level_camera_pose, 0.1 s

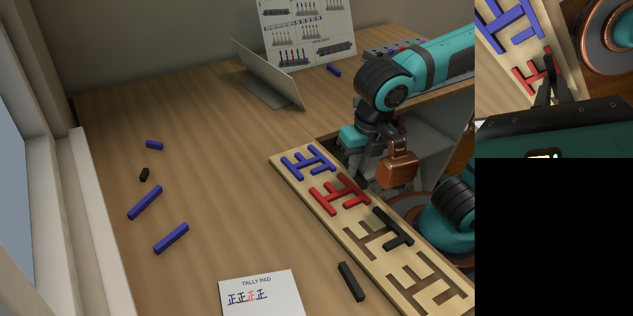R 274 554 593, 0 100 1, 97 -1 26, 13. Base. Camera 644, 0 66 75, 100 1 0
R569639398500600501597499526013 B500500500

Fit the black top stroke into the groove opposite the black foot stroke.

R566640380500600500594500535000
